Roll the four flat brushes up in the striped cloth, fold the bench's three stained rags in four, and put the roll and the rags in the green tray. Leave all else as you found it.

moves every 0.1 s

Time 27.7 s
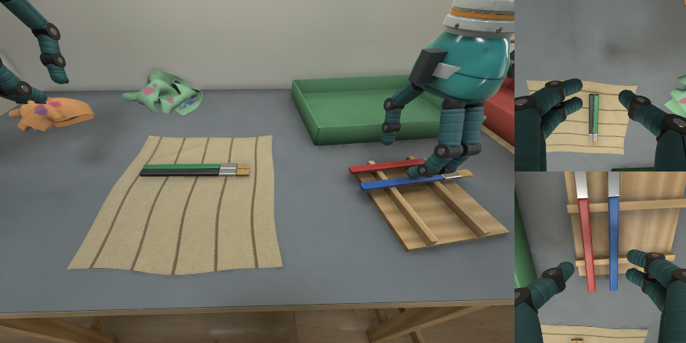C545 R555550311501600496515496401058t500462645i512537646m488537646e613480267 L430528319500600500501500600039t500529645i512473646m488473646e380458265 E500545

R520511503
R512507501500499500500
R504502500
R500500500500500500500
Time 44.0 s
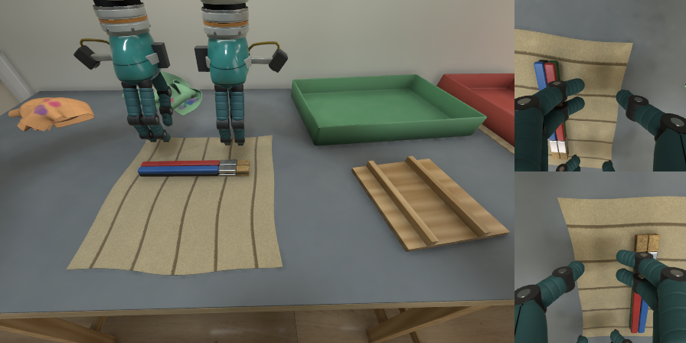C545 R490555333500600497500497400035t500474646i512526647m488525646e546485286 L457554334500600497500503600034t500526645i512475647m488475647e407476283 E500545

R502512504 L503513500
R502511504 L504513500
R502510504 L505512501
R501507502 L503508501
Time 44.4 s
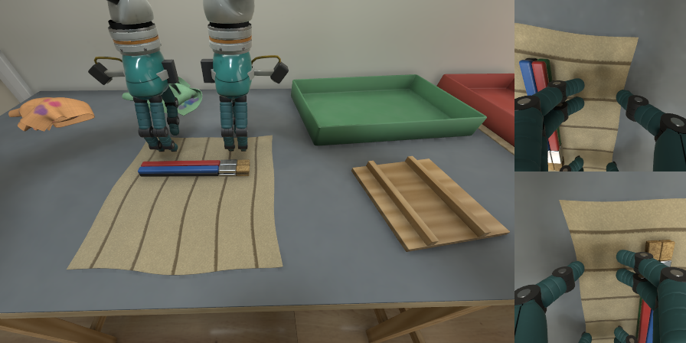C545 R491560334500600497500497400035t500474646i512526647m488525646e544487285 L459560334500600497500503600034t500526645i512475647m488475647e410479283 E500545

hold
hold
hold
R500502499 L500502499
R500503499 L500503499
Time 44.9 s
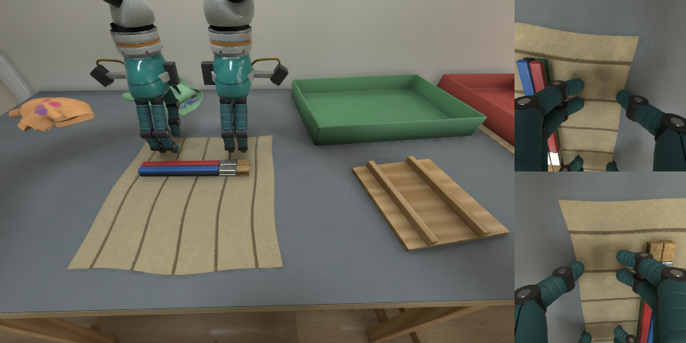C545 R491561334500600497500497400035t500474646i512526647m488525646e544487285 L459560334500600497500503600034t500526645i512475647m488475647e410480283 E500545

R500504499 L500504499
R500503499 L500504500
R500502499
hold
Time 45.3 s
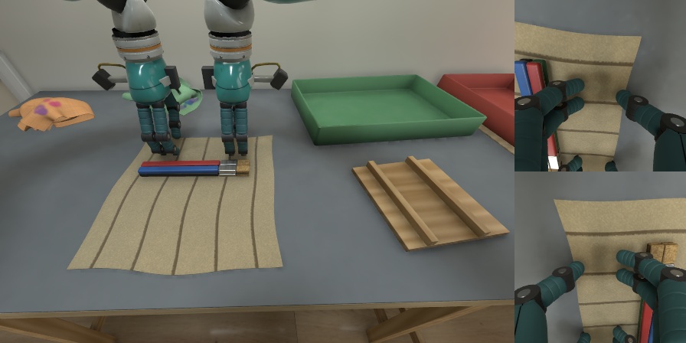C545 R491562334500600497500497400035t500474646i512526647m488525646e544488285 L459562334500600497500503600034t500526645i512475647m488475647e410481283 E500545

hold
R500502500 L500502499
R500503500 L500503500
Lt500501501
L500503499
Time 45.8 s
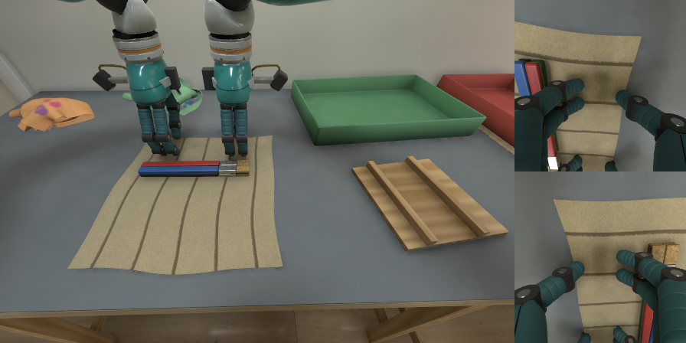C545 R491562334500600497500497400035t500474645i512526647m488525646e543488285 L459562334500600498500502600034t500526645i512475647m488474647e410481283 E500545

hold
hold
R500502499t500503500i500497500m500498500 Lt500498499i500503499m500503499
R500502498t500509498i500493498m500494499 L500503498t500492498i500507498m500507498
R500502497t500516495i500487497m500488497 L500503497t500485495i500512496m500512496
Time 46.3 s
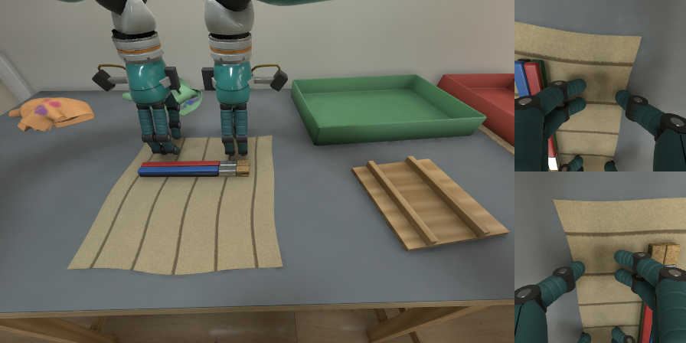C545 R491562334500600497500497400029t500476645i512522646m488522646e544488285 L459562334501600498500502600029t500525645i512478646m488478646e410481283 E500545

Rt500523492i500484495m500484495 L500502496t500479492i500515495m500515495
R500501497t500519492i500486495m500486495 Lt500481493i500513496m500513496
R500499498t500513495i500489497m500489497 L500500498t500487496i500510498m500510498
R500499498t500487506i500508504m500508504 L500499498i500506499m500507499
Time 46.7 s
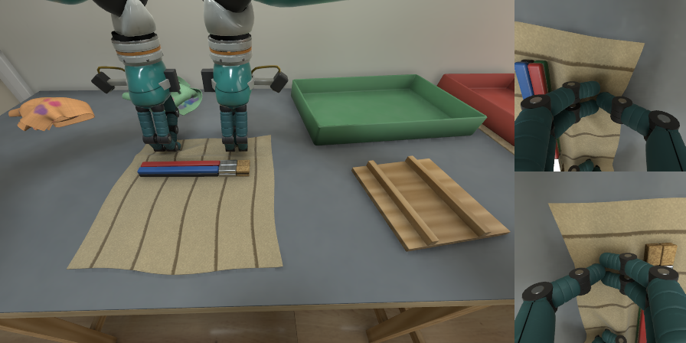C545 R491562332500600497500497400000t500497637i512507642m488507641e545489285 L459562333500600497500503600000t500504638i512493641m488493642e409481283 E500545

Rt500486508i500510505m500510505 L500499498t500500502i500502501m500502501
R500501498i500509504m500509504 L500500498t500514507i500490505m500490505
R500500498t500495503 L500500498t500513507i500491505m500491505
R500501498t500504499i500495499m500495499 L500500498i500493504
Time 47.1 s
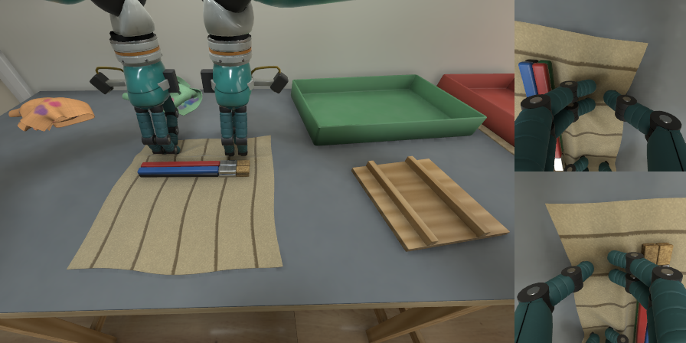C545 R491562332500600497500497400015t500484645i512516646m488517646e546489285 L459562332500600497500503600009t500513644i512487646m488487646e409481282 E500545

R500501498t500513494i500489496m500489496 L500500498t500501502i500501501m500501501
R500502498t500519491i500484494m500484494 Lt500498501i500504500m500504500
R501501498t500516492i500487495m500487495 L500501499t500497501
Rt500510496i500491497m500491497 L500502498t500496500i500504500m500505500
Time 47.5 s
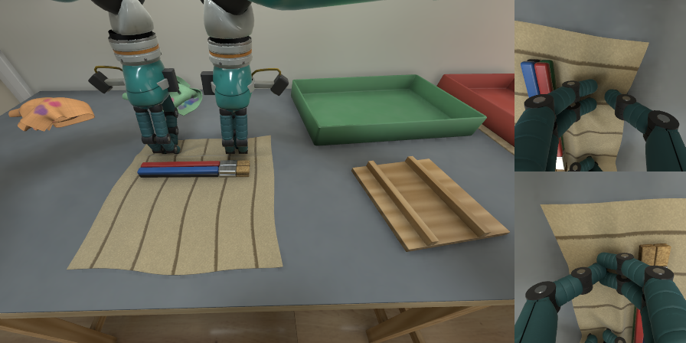C545 R491563331500600497500497400000t500498639i512504642m488505642e546489285 L459562331500600497500503600007t500513646i512489646m488489646e408480282 E500545

R500499499t500492507i500504505m500504505 L500502497t500495500i500504500m500504500
Rt500493506i500503504 Lt500497500i500504501m500504501
R500500498t500495505i500501503m500502503 L500502497t500500499i500504500m500505500
Rt500501502i500497501m500497501 Lt500501499i500505500m500505500
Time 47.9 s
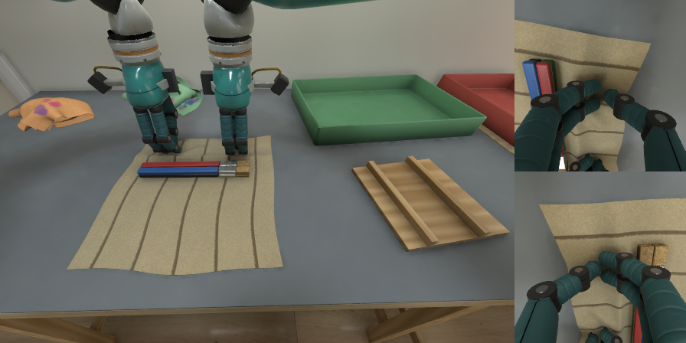C545 R491562330500600497500497400000t500492645i512506646m488507646e547489285 L459562331501600497500503600002t500513646i512493647m488494647e408480282 E500545

Li500506500m500506500
Rt500504500i500496500m500496500 Lm500505500
Rt500505500i500495500m500495500 Lt500497499i500502499m500503499
Rt500502499i500499499m500499499 L499502500t500488496i500508496m500508496
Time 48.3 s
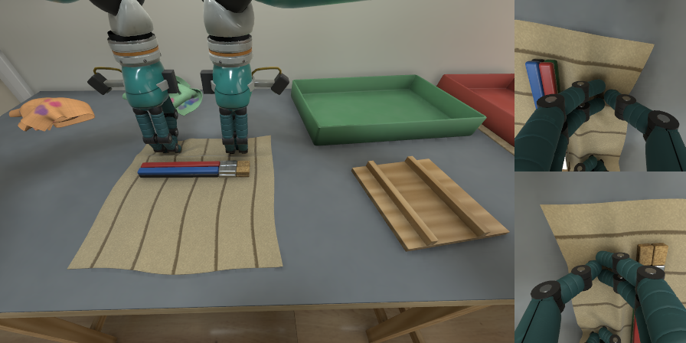C545 R491562331500600497500497400000t500493646i512503647m488504647e547489285 L459562330500600497500503600000t500512645i512497647m488499647e408481282 E500545

Rt500511495i500492497m500493497 Lt500481491i500513492m500513492
Rt500519490i500486493m500486493 Lt500481490i500514492m500514492
R500502499t500522487i500483491m500483491 Li500513493
R500500499m500485492 L500498500t500486493i500512494
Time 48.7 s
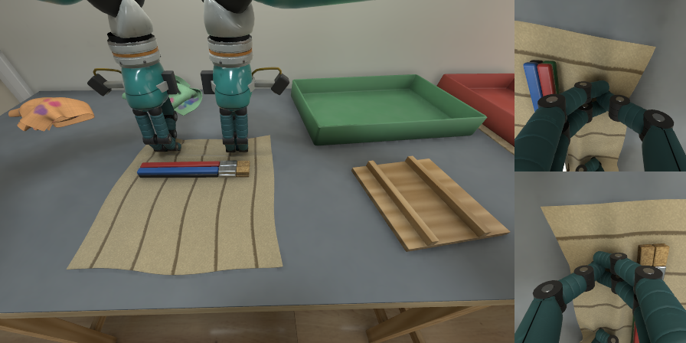C545 R491562330500600497500497400000t500497644i512501646m488501645e547489285 L458562330500600497500503600000t500505642i512501644m488503644e408481282 E500545

R500497499t500519489 L500496500
R500494500 L500494501
R500494500 L501494500m500511494
R500495500 L501495500
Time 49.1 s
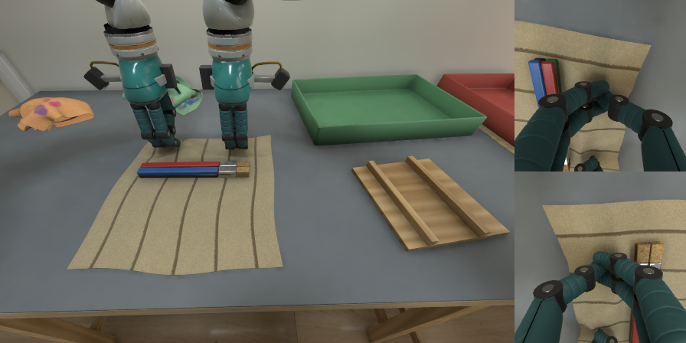C545 R491560330500600497500497400000t500498644i512500646m488501645e548488286 L459560330500600497500503600000t500504642i512501645m488503644e407479282 E500545

R500495500 L500495500
R500496500t500504498i500498499m500498499
L500499499
Li500511494m500509494
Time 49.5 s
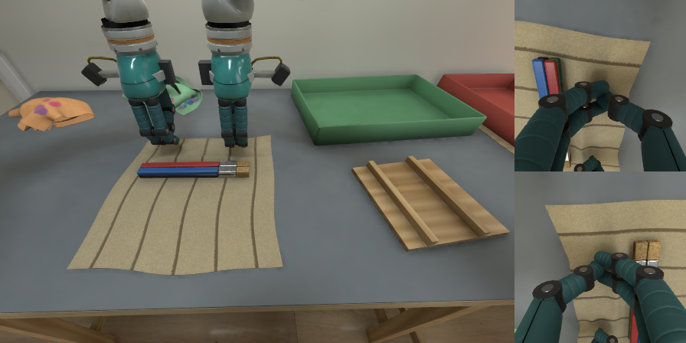C545 R491559330500600497500497400000t500496645i512502646m488502646e548488286 L459558330500600497500503600000t500504642i512501645m488503644e407479282 E500545

R500500500t500505498i500498499
Rt500502499i500500499m500499499
Rt500499500i500502500m500501500
Ri500501500 Lt500492495i500507496m500506497
Rt500500499 Lt500498498i500502498m500501499
Rt500502499i500499500m500499500 Lt500505501i500497501m500496501
Lt500505502i500496502m500495502
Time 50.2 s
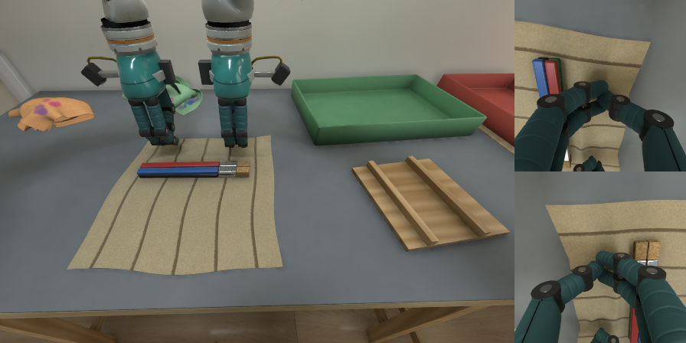C545 R491558330500600497500497400000t500495644i512503646m488504646e548488286 L458558330500600497500503600000t500506642i512500645m488501644e407479282 E500545

R501501500500503500500t500497501i500504501m500504501 L499500501500496500500t500509502i500492502m500491502
R503501502500508500500t500482502i500518502m500518502 L498500502500492500500t500520503i500479503m500477504
R504500503500511500500t500474501i500526501m500530501 L497501502500489500500t500528502i500470501m500470502
R504500503500511500500t500471500i500529500m500525500 L497501502500488500500t500525501m500474501
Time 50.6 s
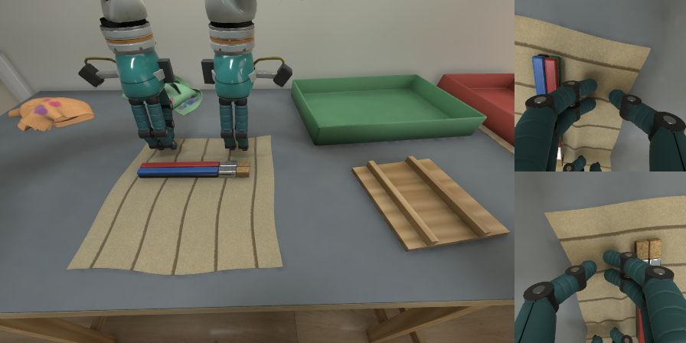C545 R492559331500600497490497401017t500482646i512516648m488517648e549488286 L458558331501600497489503599023t500523645i512483648m488483648e407479282 E500545

R504500502500511500500t500479499i500521499m500521499 L497500502500488500500i500479499m500480499
R504500502500512500500m500511499 L497500502500489500500t500507500
R504500503500512500500t500496500m500506499 L497500502500489500500t500502500
R504500503500511500500 L497500502500489500500i500498500
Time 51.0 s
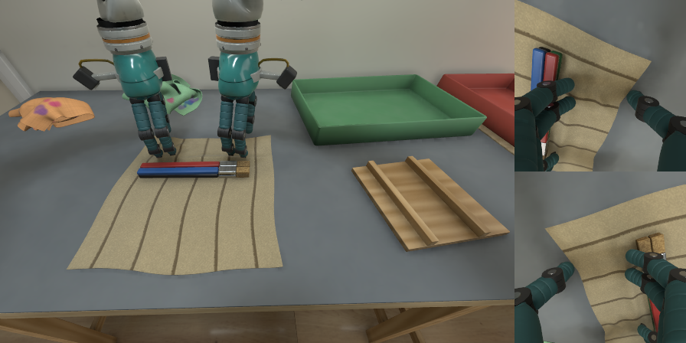C545 R494559332500600497473497404057t500462645i512536647m488536647e550488286 L457558332501600497472503596058t500539646i512463647m488464647e406479282 E500545

R504500502500511500500 L497500502500488500500t500499500
R503501502500511500500 L497501502500488500500
R504501503500511500500e503498501 L497501502500489500500
R504500503500512500500e503497501 L497500502500489500500m500501500
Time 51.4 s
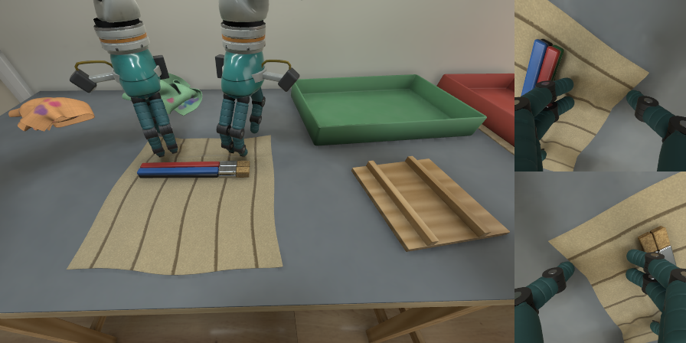C545 R495559333499600497457497410057t500462646i512537647m488537646e551488286 L455559333502600497456503590058t500538646i512463647m488463647e406479281 E500545

R504500503500512500500 L497500502500489500500
R503500503500511501500 L497500502500489500500
R504501502500511500500 L497501502500489500500
R504500502500511500500 L497500502500488500500
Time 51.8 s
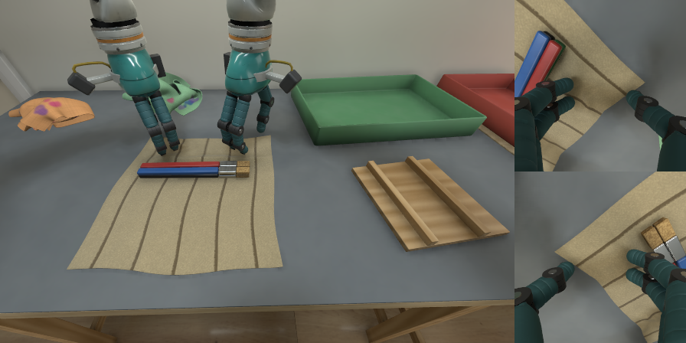C545 R497559334499600498442497419057t500462646i512537647m488537646e552489286 L454559334502600498441503581057t500538646i512463647m488464647e405480281 E500545

R504500503500511500500 L497500502500488500500
R504500503500511500500 L497500502500489500500
R502502502500508500500 L498501501501493500500
R501504501 L499504500500497500500
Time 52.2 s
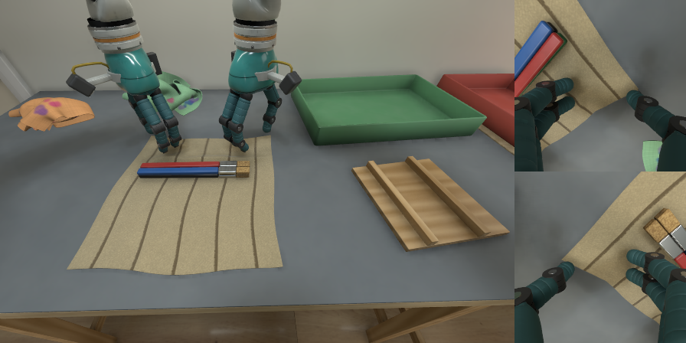C545 R499559335498600498430497429057t500462646i512537647m488537646e553489286 L453559334502600499429502571057t500538646i512463647m488464647e404480281 E500545

R500505500 L500505500
R500505500 L500505500500500500500
R500505500 L500505500
R500505500 L500505499
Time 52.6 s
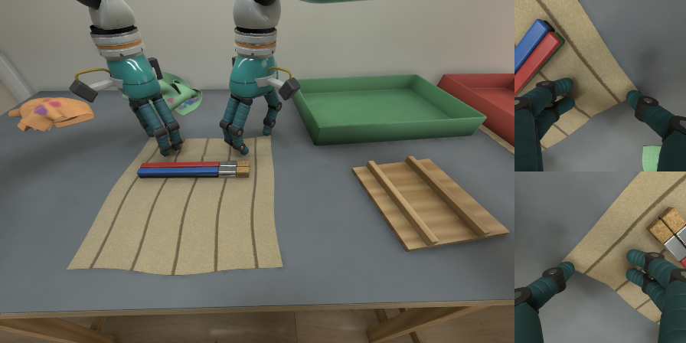C545 R499561335498600498430497429057t500462646i512537647m488537646e553490285 L453561334502600498429503570057t500538646i512463647m488464647e405481281 E500545

R500503500 L500504500
R500501500
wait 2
Rt500502499i500499499m500499500 Lt500499500i500501500m500501500
Rt500508499i500494499m500494500 Lt500493499i500506499m500506499
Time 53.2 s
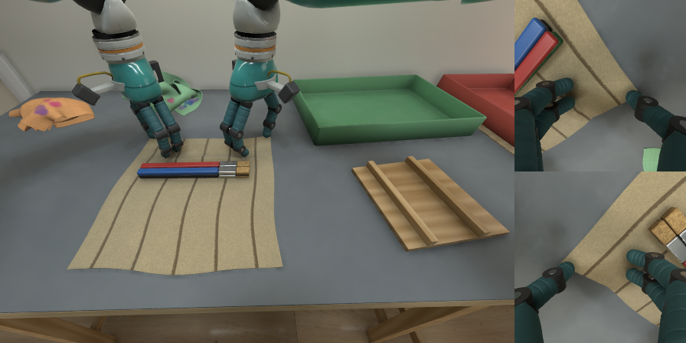C545 R499562335498600498430497429056t500463645i512536646m488536646e552490285 L453562335502600499429502570056t500537645i512463647m488464647e405481281 E500545

Rt500514498i500490499m500490499 Lt500487498i500510498m500510498
Rt500516497i500488498m500488498 Lt500485497i500511498m500511498
Rt500512498i500491499 Lt500489498i500508499m500508499
Rt500504499i500496499m500496499 Lt500496500i500504500m500503500
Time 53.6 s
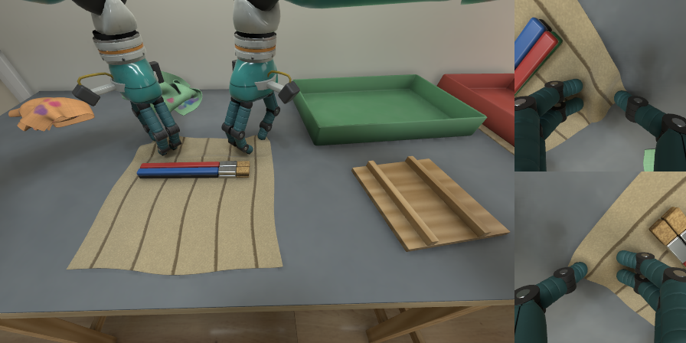C545 R499562335498600498430497429030t500478643i512525645m488525645e552490285 L453562334502600498429503570032t500523643i512474645m488475645e405482281 E500545

Rt500495501i500503501m500503501 Lt500504502i500498501m500497501
R500500500t500489503i500508502m500507502 Lt500510502i500493501m500493501
Rt500489503i500508502m500508502 Lt500510502i500493501m500493501
Lt500508501
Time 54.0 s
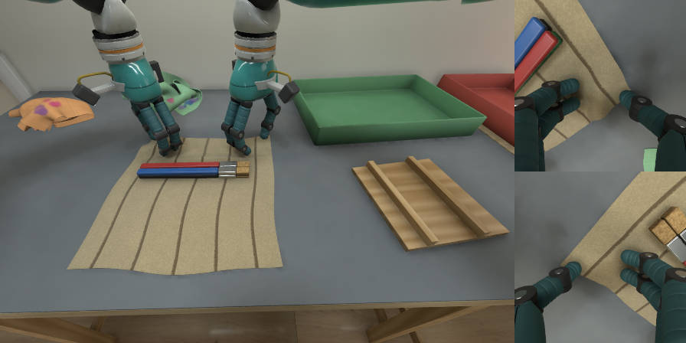C545 R499562335498600498430497429044t500470645i512531647m488531646e552490285 L453562334502600499429503570045t500531645i512469646m488469646e405482281 E500545

Rt500495500 L500500500t500506501
Rt500495500 Lt500505500
Rt500497500i500499500m500499500 Lt500502500i500501500m500501500
Lt500497500i500502500m500502500
Rt500501500i500498500 Lt500490498i500506499m500506499
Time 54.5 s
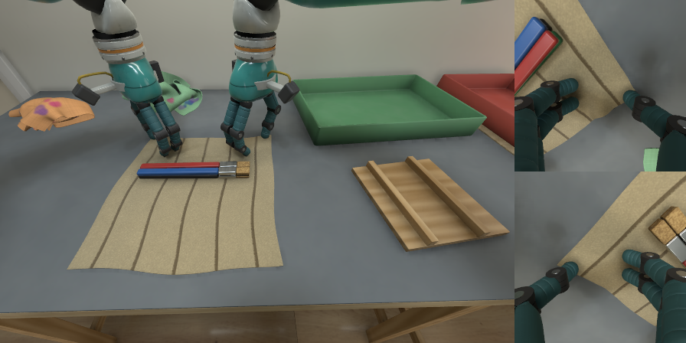C545 R499562335498600498430497429048t500467645i512532647m488532647e552490285 L453562334502600499429502570047t500533645i512469646m488469646e405482281 E500545

Rt500505499i500496499m500496499 Lt500484497i500510498m500510498
Rt500509499i500493499m500493499 Lt500484496i500511498m500511498
Rt500514497i500489498m500489498 Lt500490498i500509499m500509499
Rt500499501i500501501m500500501 Lt500510503i500494502m500494502
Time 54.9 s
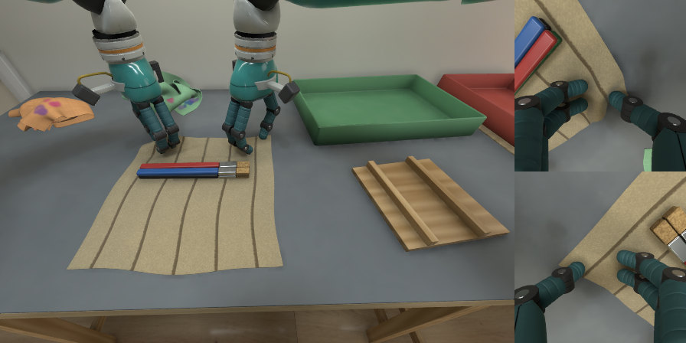C545 R499562335498600498430497429030t500477644i512524646m488524645e552490285 L453562334502600498429503570020t500517642i512480645m488480645e405482281 E500545

Ri500504501m500503501 Li500492502
Ri500506501 Lt500512503
Lt500507501
Rt500497501 Lt500505501
Rt500497501 L500500500
Lt500504501
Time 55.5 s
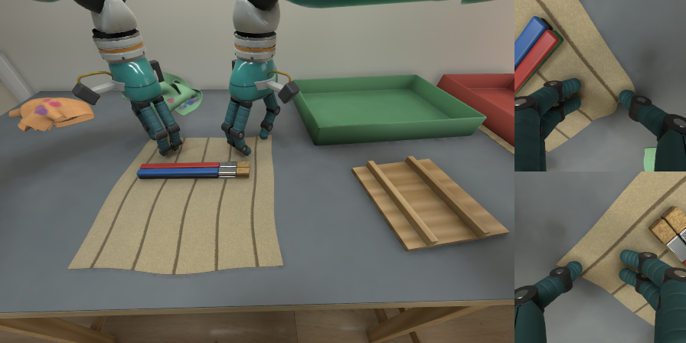C545 R499562335498600498430497429041t500471646i512530647m488529647e552490285 L453562334502600499429503570042t500531646i512471646m488471647e405481281 E500545

Rt500498500i500499500m500499500 Lt500501500m500501500
R501502500499500501500 L500502501t500496499i500503499m500504499
R502503500t500501500i500497500m500497500 L500503501t500497500i500503500m500503500
R502503500499501501500t500505499i500496499m500496499 Lt500494499i500505499m500505499
Rt500501501i500498500m500498500 Lt500486496i500510498m500510497
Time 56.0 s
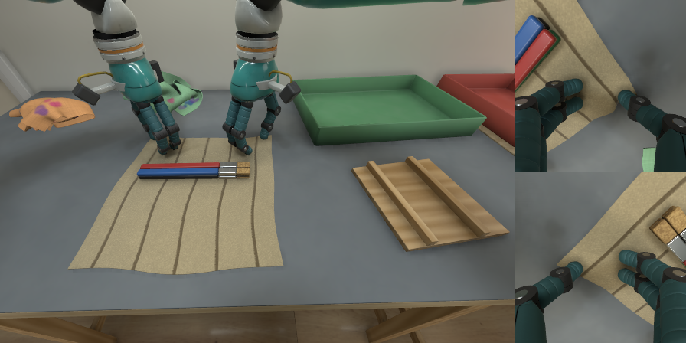C545 R499562335497600497430496429038t500472645i512527647m488527647e553491285 L453562335502600499429502570037t500528645i512474646m488474646e405482281 E500545

Rt500506499i500495499m500495499 Lt500480494i500514497m500515496
Rt500501500i500498500m500499500 Lt500481494i500513497m500514496
R500502498t500505499i500496499m500496499 Lt500490497m500508498
Rt500502501i500498501m500499501 Lt500498501i500504500m500503501
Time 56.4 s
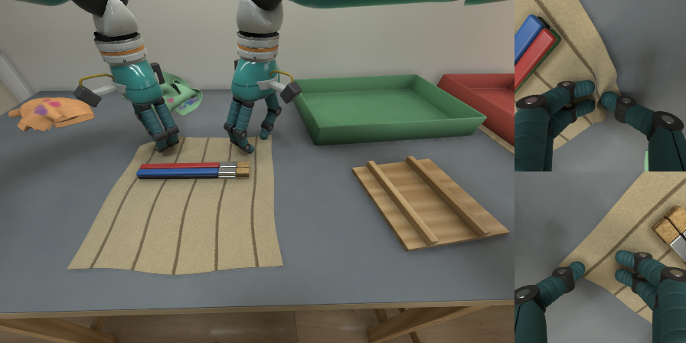C545 R499562335497600497430496429033t500474645i512524646m488524646e553491285 L453562334502600498429503570004t500509639i512487643m488488642e406482281 E500545

Rt500503500i500498500m500498500 Lt500504503i500499501m500498502
Rt500510497i500492498m500493498 Lt500510505i500493503m500493503
Rt500502500i500498500m500498500 Lt500513505i500490503m500490503
Rt500508498i500494499m500494499 Lt500512503
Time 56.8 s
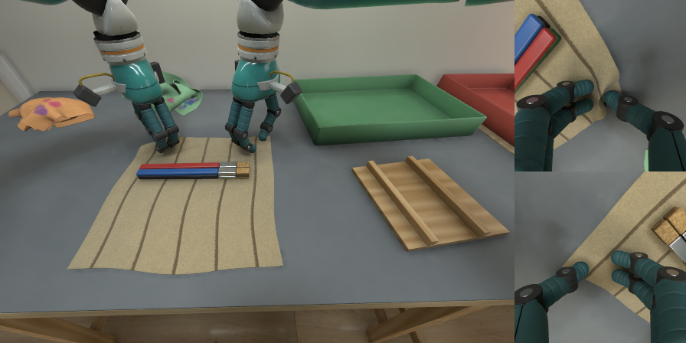C545 R499562335497600497429496429022t500480644i512519645m488519645e553491285 L453562335502600498429503570014t500515643i512483645m488483645e405482281 E500545

Rt500496502i500504501m500504501 Lt500511503i500493502
Rt500496502m500503501 Lt500510502
Rt500494502 Lt500509502i500498500
Rt500494502 Lt500508502m500499500
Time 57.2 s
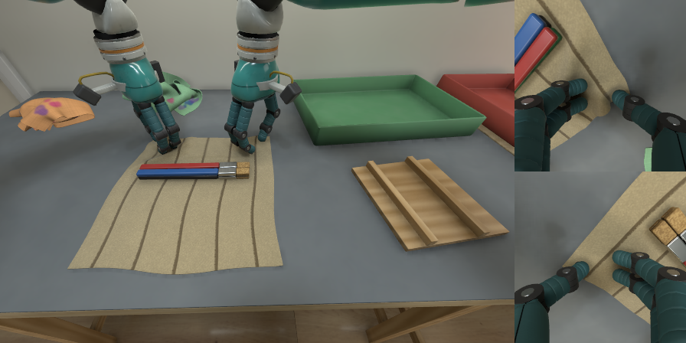C545 R499562335497600497429496429026t500479645i512522646m488522646e553491285 L453562335502600499429503570027t500522645i512478647m488478647e405482281 E500545

Rt500497501 Lt500504501i500501500m500501500
Rt500503499i500497499m500496499 Lt500496499i500505499m500504499
Rt500509498i500493499m500493498 Lt500489497i500510498m500509498
Rt500513496i500490497m500490497 Lt500484495i500513496m500513496
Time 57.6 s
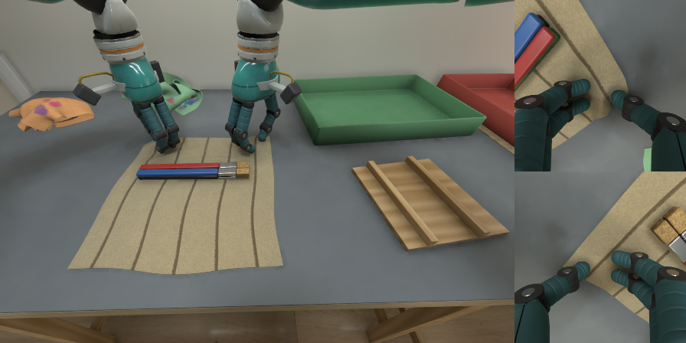C545 R499562335497600497429496429020t500482644i512519645m488518645e553491285 L453562335502600499429502570017t500518644i512483645m488483646e405482281 E500545

Lt500487496i500510497m500510497
Rt500495502i500503502m500503502 Lt500494499i500505499m500505499
Rt500491504i500505503 Lt500501502i500500501
Lt500504503i500498502m500499502
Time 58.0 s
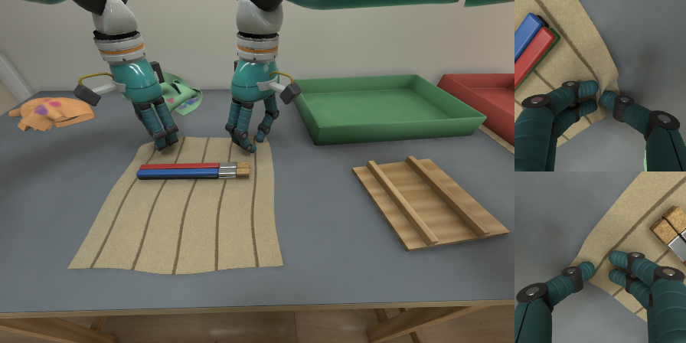C545 R499562335497600497430496429017t500484644i512518646m488518646e553491285 L453562335502600499429503570003t500510642i512490644m488490644e405482281 E500545

Rt500494503 Lm500498502
Rt500494502 Lt500503502
Rt500494502 Li500499501
Rt500493502
Lt500503502m500499501
Rt500502501i500495500m500494500 Lt500499500i500502500m500502500
Rt500504501 Lt500492497i500507498m500507498
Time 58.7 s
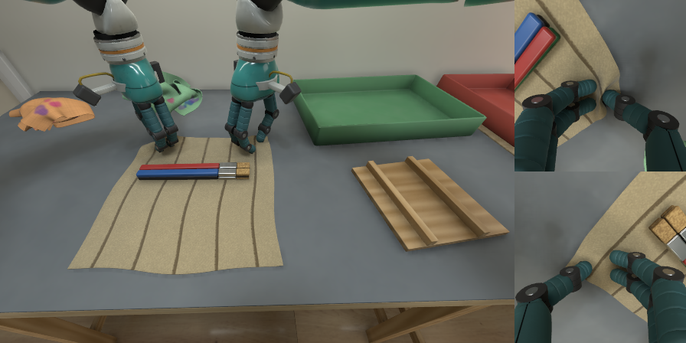C545 R499562335497600497430496429017t500483645i512517647m488517647e553491285 L453562335502600499429503570005t500511644i512488646m488489646e406482281 E500545

Ri500494500 Lt500485493i500513495m500513495
Rt500505500i500494500m500494500 Lt500483492i500514494m500514494
Rt500505500i500494500m500494500 Li500511495m500512495
Rt500506500i500494500m500494500 Li500511496
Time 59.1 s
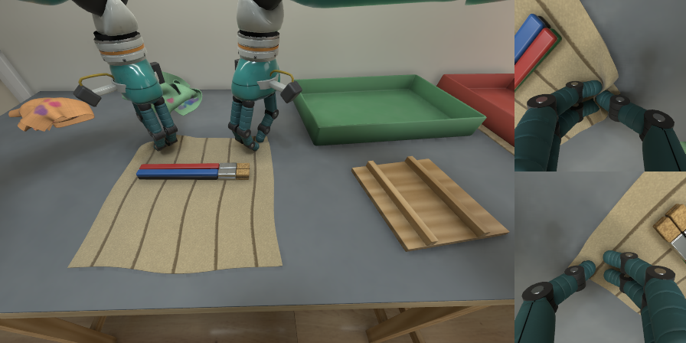C545 R499562335497600497429496429007t500486646i512510647m488510647e553491285 L453562334502600498429503570000t500505642i512494644m488493644e405482281 E500545

Rt500501500i500494500m500494500
Rt500500499i500494499m500494499 Lt500488494m500512495
Ri500494499m500494499 Li500511495
Ri500494500m500494500
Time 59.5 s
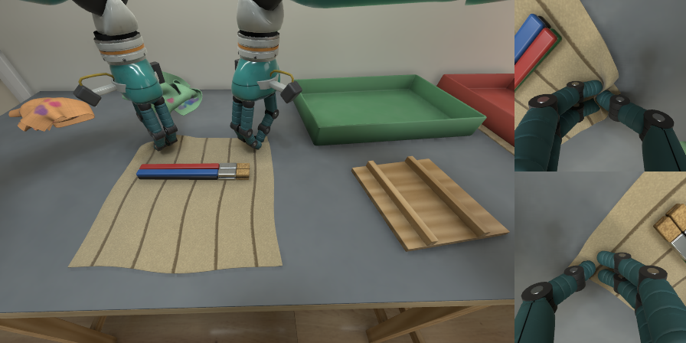C545 R499562335497600497429496429001t500486646i512504646m488504646e553491285 L453562334502600498429503570000t500505642i512494645m488494645e405482281 E500545

Rt500502499i500499499m500499499 Li500512495
Rt500511496i500494497m500494497 Lt500487493
Rt500519492i500489494m500489494 Lm500512494
Rt500522490i500486493m500486493
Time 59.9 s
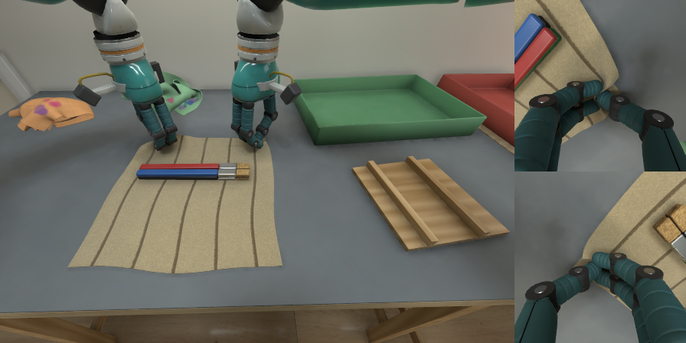C545 R499563335497600497429496429000t500495642i512499644m488498644e553491285 L453562334502600498429503570000t500505642i512494645m488494645e405482281 E500545

Rt500516492
Rm500489494
Rt500513493i500489494
R500499500
R500496500
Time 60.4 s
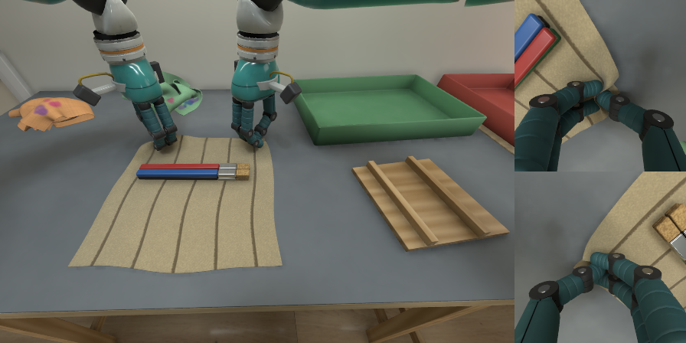C545 R499562335497600497429496429000t500497642i512498644m488498644e553491285 L453562335502600498429503570000t500505642i512494645m488494645e405482281 E500545

R500493500m500489494
R500491500
R500492500t500510494i500491495m500491495
Rt500495500i500508501m500508501
